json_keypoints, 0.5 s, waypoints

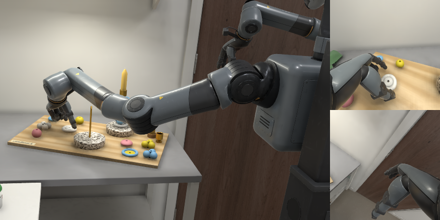R 498 86 1091, 0 0 -100, 100 0 0, 96, tips 17 -13 122, 29 106 123, 6 107 125, -18 107 121. L 527 675 848, 14 -40 -91, -88 -47 6, 45, tips 17 -4 124, 27 -88 125, 6 -44 75, -13 -40 67. Base. Camera -884 686 1382, 92 -25 -31, -22 -97 11
{"right": {"points": [498.2, 86.4, 1211.0, 440.1, 86.4, 1091.0, 556.1, 86.4, 1091.0], "thumb": [16.8, -12.7, 121.9], "index": [29.1, 106.0, 123.5], "middle": [5.6, 107.0, 124.6], "ring": [-18.0, 106.8, 121.1]}, "left": {"points": [509.4, 722.2, 957.0, 497.8, 659.3, 850.3, 555.4, 689.7, 846.1], "thumb": [16.9, -4.1, 123.7], "index": [27.3, -87.8, 125.1], "middle": [5.6, -43.9, 75.3], "ring": [-13.1, -40.2, 67.2]}, "base": [0.0, 0.0, 0.000]}

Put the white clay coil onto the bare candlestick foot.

{"right": {"points": [498.0, 86.3, 1210.9, 440.0, 86.3, 1090.9, 556.0, 86.3, 1091.0]}, "left": {"points": [509.8, 723.2, 934.1, 498.4, 660.7, 827.2, 555.8, 691.0, 823.2], "thumb": [17.0, -4.9, 123.8], "index": [27.3, -87.5, 125.0], "middle": [5.6, -43.9, 75.4], "ring": [-13.1, -39.5, 66.6]}, "base": [-0.1, 0.0, 0.000]}
